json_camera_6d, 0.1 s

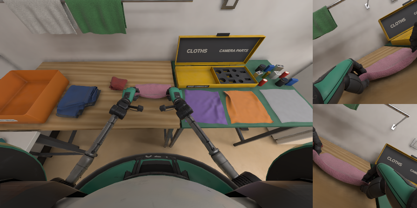R 75 -58 683, -23 4 97, 0 -100 4, 4, tips 14 36 124, 19 55 126, 4 55 125, -12 55 121, -28 59 110. L -122 -58 684, 22 4 98, -1 100 -4, 5, tips 15 -41 123, 21 -60 125, 4 -61 125, -12 -57 121, -27 -60 110. Base. Head 0 54. Camera 570, 0 -54 -84
{"right": {"position": [0.075, -0.058, 0.683], "rotation": [-0.974, -0.007, -0.226, -0.001, -0.999, 0.039], "gripper": 0.004, "thumb": [0.014, 0.036, 0.124], "index": [0.019, 0.055, 0.126], "middle": [0.004, 0.055, 0.125], "ring": [-0.012, 0.055, 0.121], "little": [-0.028, 0.059, 0.110]}, "left": {"position": [-0.122, -0.058, 0.684], "rotation": [0.976, 0.001, -0.217, -0.009, 0.999, -0.037], "gripper": 0.005, "thumb": [0.015, -0.041, 0.123], "index": [0.021, -0.060, 0.125], "middle": [0.004, -0.061, 0.125], "ring": [-0.012, -0.057, 0.121], "little": [-0.027, -0.060, 0.110]}, "base": [0.000, 0.000, 0.000], "head": [-0.001, 0.948]}

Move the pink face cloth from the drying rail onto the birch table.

{"right": {"position": [0.075, -0.054, 0.682], "rotation": [-0.977, -0.029, -0.212, 0.002, -0.992, 0.126], "gripper": 0.037, "thumb": [0.015, 0.019, 0.125], "index": [0.021, 0.073, 0.126], "middle": [0.004, 0.074, 0.125], "ring": [-0.012, 0.072, 0.121], "little": [-0.028, 0.071, 0.110]}, "left": {"position": [-0.123, -0.056, 0.682], "rotation": [0.978, -0.011, -0.209, -0.013, 0.993, -0.115], "gripper": 0.037, "thumb": [0.015, -0.019, 0.125], "index": [0.021, -0.074, 0.126], "middle": [0.004, -0.074, 0.126], "ring": [-0.012, -0.069, 0.122], "little": [-0.027, -0.070, 0.110]}, "base": [0.000, 0.000, 0.000], "head": [-0.001, 0.947]}
